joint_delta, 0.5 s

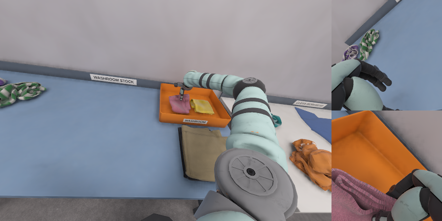R joints 83 94 -91 72 100 -57 67, 540 -624 872, -7 8 -99, 68 -72 -11, 4, tips 11 23 105, 18 39 105, 4 40 105. L joints 69 77 -42 107 95 -81 56, 575 266 963, 1 0 -100, -96 26 -1, 44, tips 13 -11 105, 18 -68 106, 3 -68 105. Torso joints 173. Base. Head -43 32. Camera 174 -62 1297, 49 -58 -65, -66 -73 15

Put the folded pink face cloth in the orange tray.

R485453509415555499422496t507544477i496476484m501486491 L500499500499500500500499t500500500i500500500m500500500 B500500500 E501500
